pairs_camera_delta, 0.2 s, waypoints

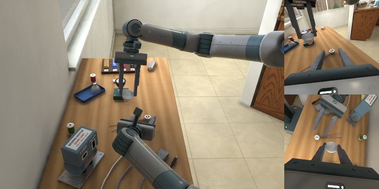R -59 -7 1093, -8 99 13, -98 -6 -17, 49. L 13 95 1068, 24 -20 95, 96 16 -21, 58. Camera 1587, 1 -81 -58

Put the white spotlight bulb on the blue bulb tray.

R: position x=-60 y=-18 z=+24 rotation rx=+17.0 ry=-13.0 rz=-2.8 grip=-10 | L: position x=-20 y=-7 z=-85 rotation rx=-12.9 ry=-1.9 rz=+3.2
